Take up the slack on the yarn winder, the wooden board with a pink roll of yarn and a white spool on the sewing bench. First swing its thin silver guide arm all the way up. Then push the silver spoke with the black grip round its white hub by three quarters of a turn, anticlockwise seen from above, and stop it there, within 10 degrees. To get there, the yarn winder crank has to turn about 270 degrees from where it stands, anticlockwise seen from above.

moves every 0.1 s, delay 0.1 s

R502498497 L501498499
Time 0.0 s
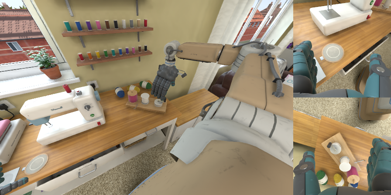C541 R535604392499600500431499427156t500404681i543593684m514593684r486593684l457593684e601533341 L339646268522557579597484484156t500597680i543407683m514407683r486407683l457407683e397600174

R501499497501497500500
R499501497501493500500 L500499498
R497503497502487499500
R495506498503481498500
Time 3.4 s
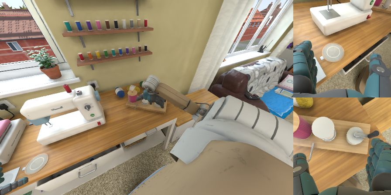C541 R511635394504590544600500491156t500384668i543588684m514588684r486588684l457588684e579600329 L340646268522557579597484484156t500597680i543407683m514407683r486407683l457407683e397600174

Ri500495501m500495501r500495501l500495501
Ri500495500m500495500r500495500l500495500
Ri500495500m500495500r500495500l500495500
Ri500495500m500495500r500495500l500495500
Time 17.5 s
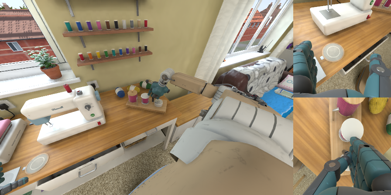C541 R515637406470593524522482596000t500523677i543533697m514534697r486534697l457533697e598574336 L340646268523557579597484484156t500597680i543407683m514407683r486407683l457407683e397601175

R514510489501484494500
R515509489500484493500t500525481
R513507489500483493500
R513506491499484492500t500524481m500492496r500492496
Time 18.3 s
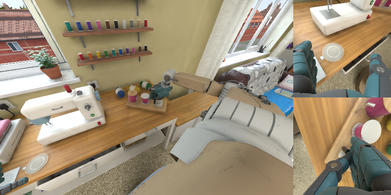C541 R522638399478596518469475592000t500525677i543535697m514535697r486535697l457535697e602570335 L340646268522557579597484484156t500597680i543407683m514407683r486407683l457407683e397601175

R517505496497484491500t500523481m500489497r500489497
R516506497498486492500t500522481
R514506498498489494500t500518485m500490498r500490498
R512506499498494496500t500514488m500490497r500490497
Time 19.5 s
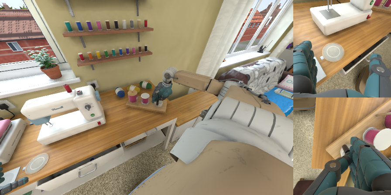C541 R529638398487598513434481573000t500524677i543535697m514535697r486535697l457535697e602568336 L340646269522557579597484484156t500597680i543407683m514407683r486407683l457407683e397601175

Rt500520485
Rt500518487
Rt500517488m500490496r500490496
R504501500t500517487
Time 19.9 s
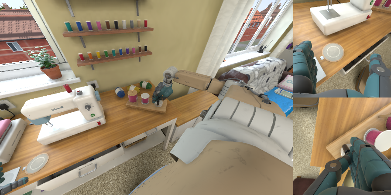C541 R530638398487598512431482570000t500524677i543535697m514535697r486535697l457535697e602567337 L340646269522557579597484484156t500597680i543407683m514407683r486407683l457407683e397601176

R500494500m500490497r500490497
R497482500501502498500t500518485
R496468500504503499500t500515487m500490498r500490498
R498458493508504499500t500518485m500491498r500491498
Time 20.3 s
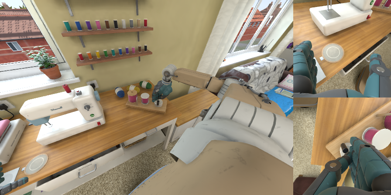C541 R528633398489598514432482572000t500523678i543533697m514533697r486533697l457533697e601566336 L340646268522557579597484484156t500597680i543407683m514407683r486407683l457407683e397600174

R498455485512506499500t500518484
R498461481514507499500t500519484m500494499r500494499
R499472482513506499500 L500499499
R500485487508503500500t500520483m500495500r500495500
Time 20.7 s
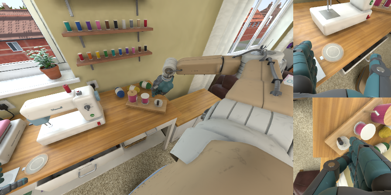C541 R527617393492595532439471573000t500521677i543532697m514532697r486532697l457532697e605537338 L339646268522557579597484484156t500597680i543407683m514407683r486407683l457407683e397600174

R501493493502501500500t500520483i500487499l500487499
R502497498i500485498l500485498
Ri500483498m500497500r500497500l500483498 L502498499
Ri500483498m500496499r500496499l500483498
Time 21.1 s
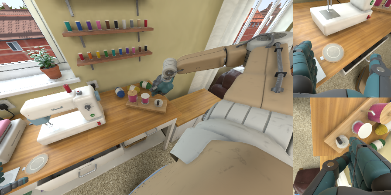C541 R526615391494593536440468573000t500519678i543531698m514531698r486531698l457531698e604525338 L340646268523557579597484484156t500597680i543407683m514407683r486407683l457407683e397600175

Rm500497500r500497500
Rm500496500r500496500
Rt500514489i500486498m500499500r500499500l500487498
Rt500498499i500503500m500511500r500511500l500503500
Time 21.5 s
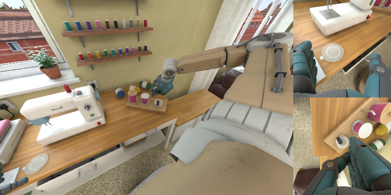C541 R526615391493593535440468573000t500519678i543531698m514531698r486531698l457531698e603525338 L340646268522557579597484484156t500597680i543407683m514407683r486407683l457407683e397601174

Rt500459512i500529497m500528498r500528498l500530497
Rt500415513i500553491m500550493r500550493l500553491
Rt500393503i500550488m500553489r500553489l500550488
Rt500412494i500534489m500539488r500539488l500534489
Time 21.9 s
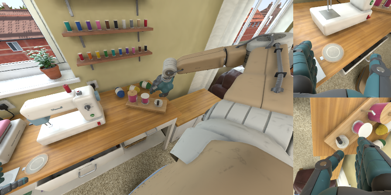C541 R526615391493593535440468573063t500477692i543566695m514566695r486566695l457566695e603525338 L340646268522557579597484484156t500597680i543407683m514407683r486407683l457407683e397600174

Rt500441487i500515494l500515494
Rt500468488i500510494l500510494
Ri500506496m500505498r500505498l500506496
Rt500492496m500504498r500504498
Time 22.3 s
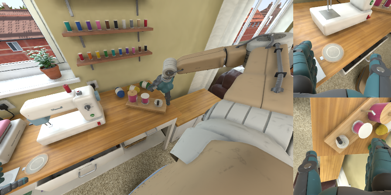C541 R526615391493593535440468573156t500407682i543593686m514593686r486593686l457593686e603525338 L340646268522557579597484484156t500597680i543407683m514407683r486407683l457407683e397600174

Rm500501499r500501499
hold
Ri500498499l500498499
Rt500501500m500499500r500499500
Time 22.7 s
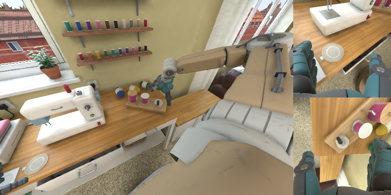C541 R526615391493593535440468573156t500402680i543595684m514595684r486595684l457595684e603525338 L340646268522557579597484484156t500597680i543407683m514407683r486407683l457407683e397600174

hold
hold
Rm500499500r500499500
hold
hold
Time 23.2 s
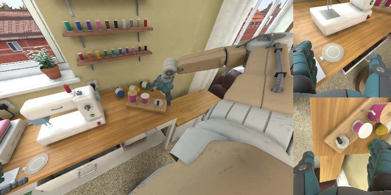C541 R526615391493593535440468573156t500404680i543593684m514593684r486593684l457593684e603525338 L340646268522557579597484484156t500597680i543407683m514407683r486407683l457407683e397600174

hold
hold
hold
hold
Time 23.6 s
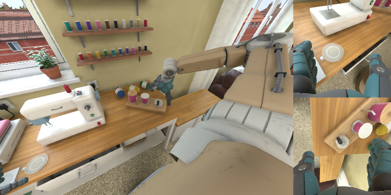C541 R526615391493593535440468573156t500404680i543593684m514593684r486593684l457593684e603525338 L340646268522557579597484484156t500597680i543407683m514407683r486407683l457407683e397600174

done
